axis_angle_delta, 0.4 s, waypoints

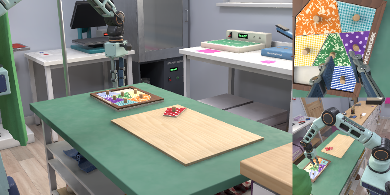R 605 110 87, 0 0 -100, -91 -42 0, 35. Base. Camera -138 -1324 477, 50 82 -28, 84 -53 -4

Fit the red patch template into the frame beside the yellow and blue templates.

position: 3.8 -16.1 0.0; rotation: -0.81 0.58 -0.13 0.1
base: 0.0 0.0 0.0
